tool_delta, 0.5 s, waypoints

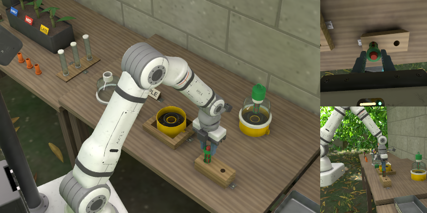R 120 1254 1065, 0 100 0, 72 0 -69, 33. Camera 1371, -3 70 72, 100 4 0

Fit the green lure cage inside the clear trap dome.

R500470420500500473495
